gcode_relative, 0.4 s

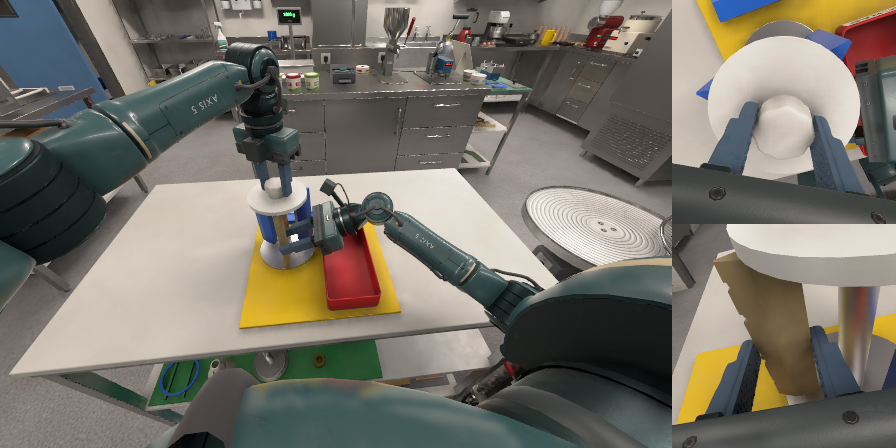R 490 -67 974, 25 90 -34, 96 -27 0, 41. L 546 -73 1079, 1 0 -100, -73 -68 -1, 42. Base. Camera 107 -31 1363, 68 -27 -68, -37 -93 0

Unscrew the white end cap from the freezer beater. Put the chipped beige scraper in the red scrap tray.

T1 G91 G1 X0.0 Y0.0 Z0.0 A0.0 B0.0 C0.0 S31.4
T2 G91 G1 X-0.5 Y0.0 Z0.3 A0.3 B0.4 C47.7 S32.5
